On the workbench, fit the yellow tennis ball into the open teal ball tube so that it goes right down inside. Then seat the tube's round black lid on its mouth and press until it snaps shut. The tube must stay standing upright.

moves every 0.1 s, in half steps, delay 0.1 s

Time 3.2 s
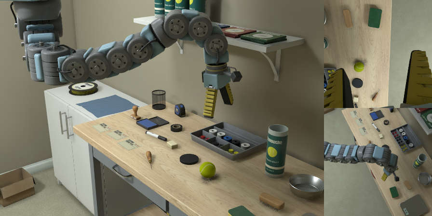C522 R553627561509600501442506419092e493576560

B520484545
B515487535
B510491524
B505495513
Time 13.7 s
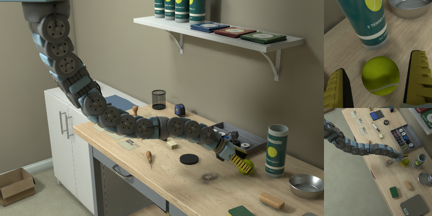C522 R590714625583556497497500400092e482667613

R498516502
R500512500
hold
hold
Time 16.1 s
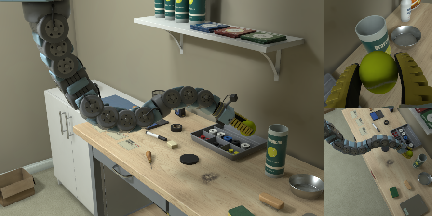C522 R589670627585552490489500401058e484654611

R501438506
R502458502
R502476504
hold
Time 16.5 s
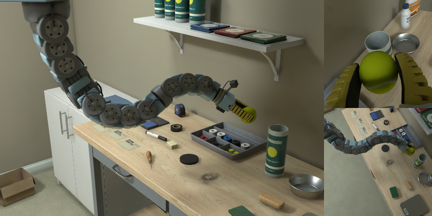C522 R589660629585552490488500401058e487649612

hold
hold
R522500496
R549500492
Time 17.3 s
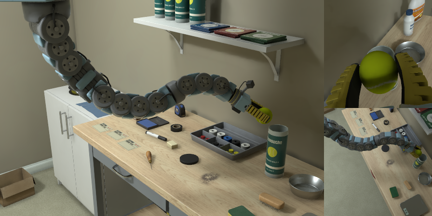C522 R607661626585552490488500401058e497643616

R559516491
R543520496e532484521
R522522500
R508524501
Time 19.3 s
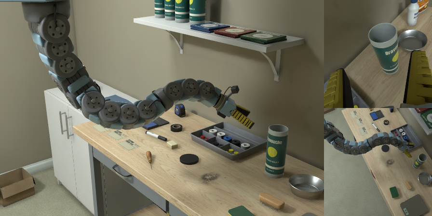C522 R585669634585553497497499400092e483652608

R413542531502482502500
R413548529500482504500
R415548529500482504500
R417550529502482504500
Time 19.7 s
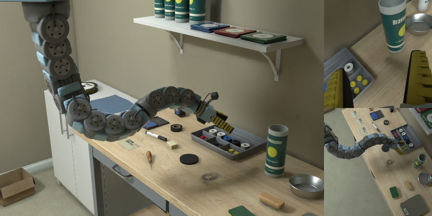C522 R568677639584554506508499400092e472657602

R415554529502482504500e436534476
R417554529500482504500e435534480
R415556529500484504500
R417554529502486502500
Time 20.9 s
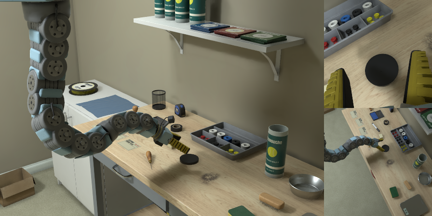C522 R525706654579557524529500404092e436675596

hold
hold
R510512505
R525528510
R533538513
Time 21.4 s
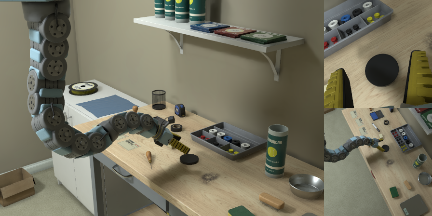C522 R527708655579557524529500404092e438676597

R531544513
R519546510
R510540505500500502500
R504532502
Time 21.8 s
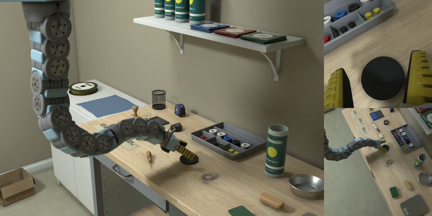C522 R532717657579557524529500404092e441679601

R502522500
R498516500
R498512498
R500508500
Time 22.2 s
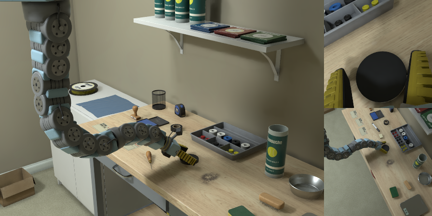C522 R533722657579557524529500404092e441681602

hold
hold
R498500500500500500476
hold
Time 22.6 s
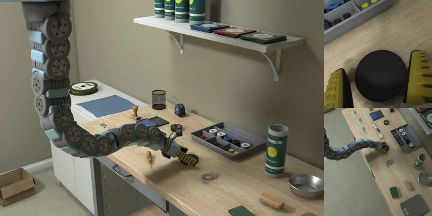C522 R533723657578557524529500404092e441681602

R500502500
hold
hold
hold
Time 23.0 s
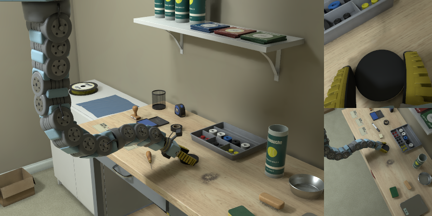C522 R533723657578557524529500404078e441681602

R500486500e498498502
R502466498e502490498
R510444495500502500500
R519428494500506500500
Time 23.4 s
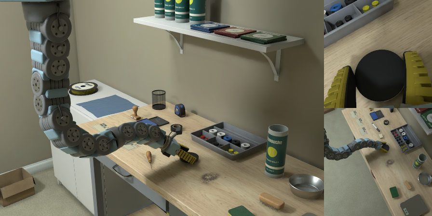C522 R533718657578558524529500404078e442679601

R533420487500510500500
R548418480500514500500
R560422475498518500500e548470520
R565428472498520500500
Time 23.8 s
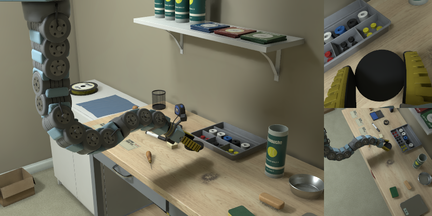C522 R540703654580558519522501403078e448673601

R567432468500522498500
R571434466500524498500
R573438466498524500500
R577438467498524500500
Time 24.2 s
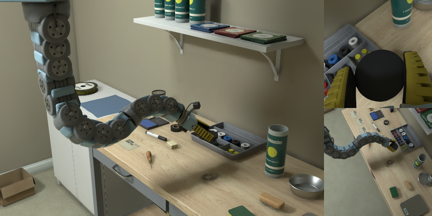C522 R556686646582557505505501400078e464664607

R576444462498522500500e561464533
R578444463500522498500
R578446463500520498500
R578448463498516500500
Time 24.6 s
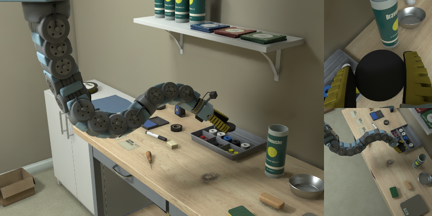C522 R571675639582557493491501400078e474657612

R571452466500512500500
R563460469
R548470476
R534478483
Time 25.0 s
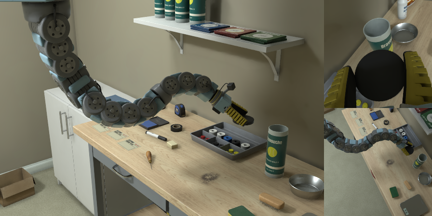C522 R587665632580558486483501402078e487648615

R519490490
R506496497
hold
hold
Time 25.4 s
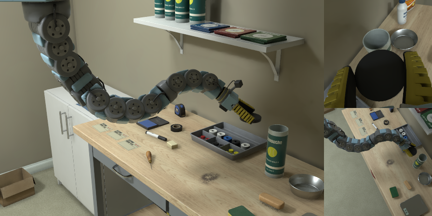C522 R592663629581557486482500402078e491645615

R520500496
R543500492
R563500489
R573504486
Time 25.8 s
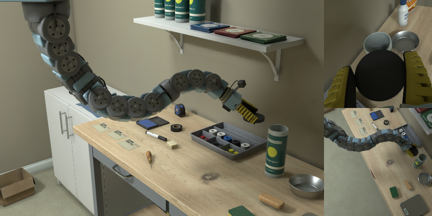C522 R597663629581557486482500402078e494643617

R575504488
R565508488
R551516490
R539518493
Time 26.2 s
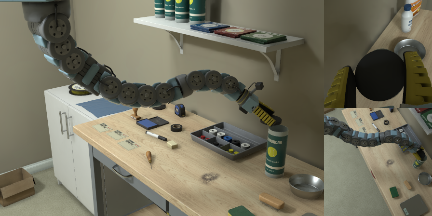C522 R613664626581558486482501402078e505635624

R524522496
R512520497
R502518498
R500514500
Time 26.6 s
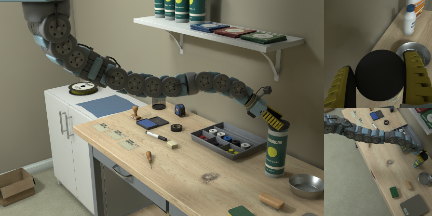C522 R619668624581557486482500402078e510631628

hold
hold
hold
hold
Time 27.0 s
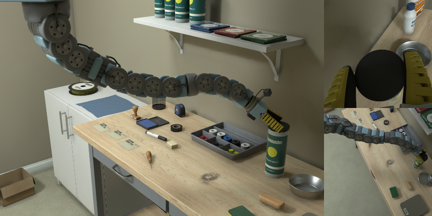C522 R619670624581557486482500402078e510631628

R500502500
R500504500
R500506500
R500508500
R500508500
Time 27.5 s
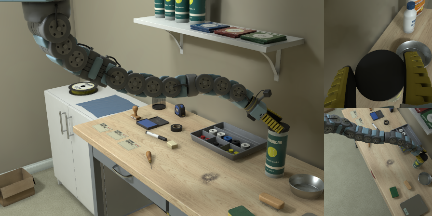C522 R619672624581557486482500402078e510631628

R500508500
R500510500
R500510500
R498512500
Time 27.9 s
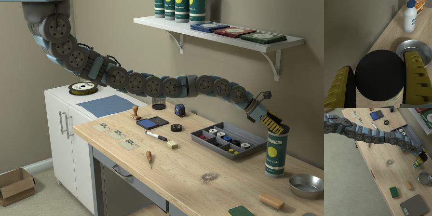C522 R619673624581557486482500402078e510631629

R498516500
R498520500
R496522500
hold
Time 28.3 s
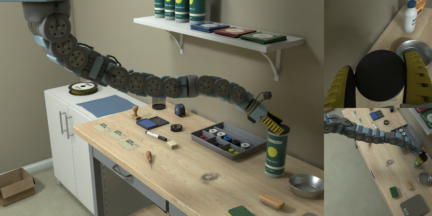C522 R620673625581557486482500402078e510632629

hold
R496512500
R496506500500500502513
R496504500
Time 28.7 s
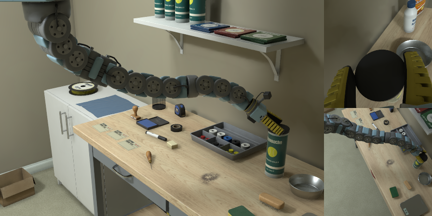C522 R619673625581557486482500402078e510632629

hold
hold
R500496500
R490488501
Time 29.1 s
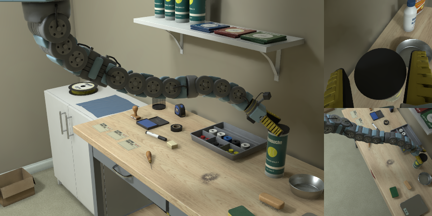C522 R619674625581557486482500402092e510632629

R478478502500502500500
R463474505e469518483
R455470510e462518477
R441468509e455520464
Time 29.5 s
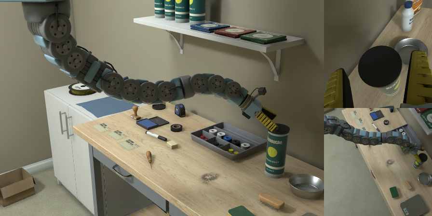C522 R613668626581557485482500402092e505635626

R427468510
R424470515
R433474514
R443482513e469486463
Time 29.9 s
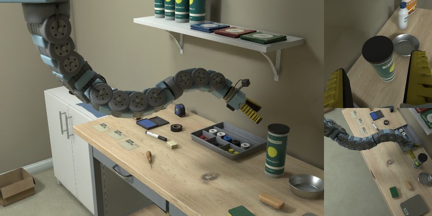C522 R595660629581557485482500402092e493641615

R455490508e477480470
R476494504
R492498501
hold
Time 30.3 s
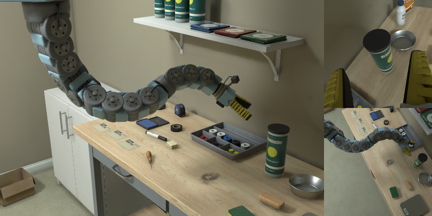C522 R589658630581557485482500402092e490638611

R498500500
hold
hold
hold
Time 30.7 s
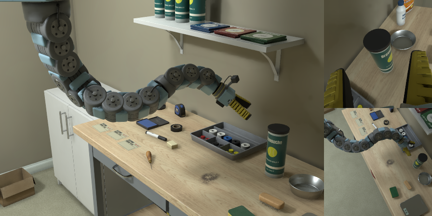C522 R589658630581557485482500402092e490638611

hold
hold
hold
hold
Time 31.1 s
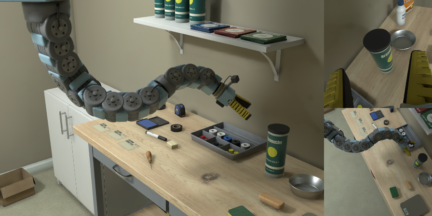C522 R589658630581557485482500402092e490638610

hold
hold
hold
hold
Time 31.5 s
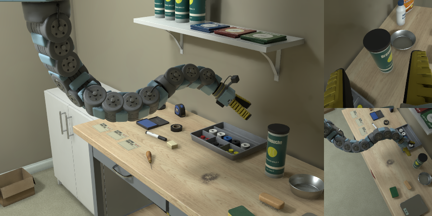C522 R589658630581557485482500402092e490638611

done
